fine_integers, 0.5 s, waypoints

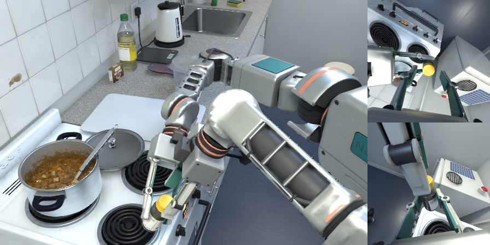R 572 -217 175, 54 65 -53, 84 -34 43, 41. L 548 -190 247, 32 -31 -89, 48 87 -13, 68. Camera 756 296 807, -36 -74 -57, -90 44 0
57170,-21711,17536,-19902,-16906,-14231,4127,54786,-18971,24653,6478,26410,-3279,6843

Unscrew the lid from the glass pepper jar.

57138,-21714,17591,-19894,-16900,-14242,3179,55309,-19526,22948,6463,26393,-3295,6844
